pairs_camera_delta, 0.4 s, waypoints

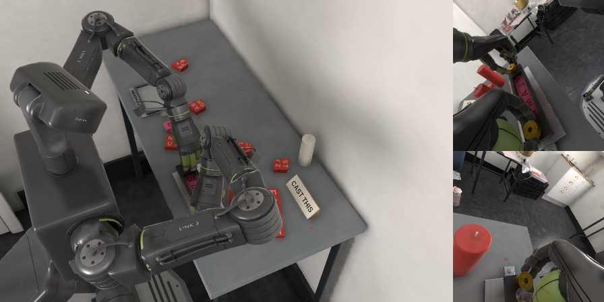R -32 175 1234, 0 64 77, -20 75 -63, 22, tips 16 29 123, 24 67 125, 6 66 124, -10 40 64, -21 39 58. L -119 32 1358, 0 65 76, -42 -69 59, 23, tips 15 -29 124, 23 -67 125, 6 -67 125, -10 -40 64, -21 -39 57. Base. Camera 1116, 0 -65 -76

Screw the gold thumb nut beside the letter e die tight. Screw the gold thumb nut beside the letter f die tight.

R: position x=+0 y=+1 z=+0 rotation rx=-0.3 ry=+3.3 rz=+3.8 grip=-16 thumb thumb_x=+2 thumb_y=+29 thumb_z=-11 index index_x=-2 index_y=-15 index_z=-5 middle middle_x=+0 middle_y=-12 middle_z=-5 ring ring_x=+0 ring_y=+0 ring_z=-4 little little_x=+0 little_y=+0 little_z=-3 | L: position x=+1 y=+0 z=+0 rotation rx=+0.1 ry=+3.2 rz=+4.1 grip=-17 thumb thumb_x=+4 thumb_y=-34 thumb_z=-15 index index_x=-2 index_y=+18 index_z=-6 middle middle_x=-1 middle_y=+18 middle_z=-7 ring ring_x=+0 ring_y=+0 ring_z=-4 little little_x=+1 little_y=-1 little_z=-3 | base forward=+0 left=+0 turn_left=+0.0
